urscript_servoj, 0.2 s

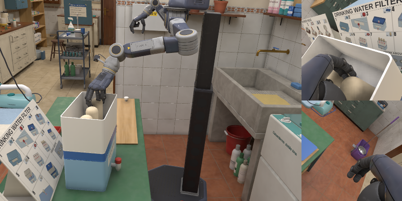R joints 82 59 -48 118 76 -101 -3, 386 -335 475, 0 0 -100, 94 33 0, 53, tips 15 13 124, 24 81 126, 7 81 125, -10 40 66, -21 39 59. L joints 102 77 -103 88 43 -58 68, 356 623 287, 1 -1 -100, -43 -90 0, 54, tips 16 -12 124, 24 -80 125, 6 -81 125, -10 -41 59, -22 -40 53. Torso joints 820. Base. Camera -23 1652 740, 13 -92 -37, -98 -16 6
servoj([1.4370, 1.0321, -0.8452, 2.0542, 1.3191, -1.7589, -0.0440]) # right
rq_move(114) # right
set_thumb([0.015, 0.013, 0.124]) # right
set_index([0.024, 0.081, 0.126]) # right
set_middle([0.007, 0.081, 0.125]) # right
set_ring([-0.010, 0.040, 0.066]) # right
set_little([-0.021, 0.039, 0.059]) # right
servoj([1.7778, 1.3491, -1.8023, 1.5434, 0.7424, -1.0130, 1.1931]) # left
rq_move(112) # left
set_thumb([0.016, -0.012, 0.124]) # left
set_index([0.024, -0.080, 0.125]) # left
set_middle([0.006, -0.081, 0.125]) # left
set_ring([-0.010, -0.041, 0.059]) # left
set_little([-0.022, -0.040, 0.053]) # left
set_torso([0.820])
set_base([0.000, 0.000, 0.0000])

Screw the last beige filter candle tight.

servoj([1.4360, 1.0332, -0.8450, 2.0538, 1.3194, -1.7591, -0.0432]) # right
rq_move(115) # right
set_index([0.025, 0.081, 0.126]) # right
set_little([-0.021, 0.040, 0.059]) # right
servoj([1.6298, 1.3021, -1.7339, 1.4785, 0.6582, -1.3547, 1.5972]) # left
rq_move(110) # left
set_thumb([0.015, -0.012, 0.124]) # left
set_index([0.024, -0.081, 0.125]) # left
set_ring([-0.010, -0.040, 0.064]) # left
set_little([-0.021, -0.040, 0.056]) # left
set_base([0.000, 0.000, 0.0001])
